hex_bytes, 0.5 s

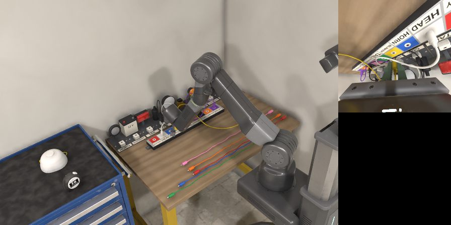R -64 1132 1450, 5 74 68, -100 0 8, 13. Base. Camera 1205, -6 59 80, 100 9 0

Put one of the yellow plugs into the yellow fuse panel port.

8247FA8327FA7F57FDFFF800800800
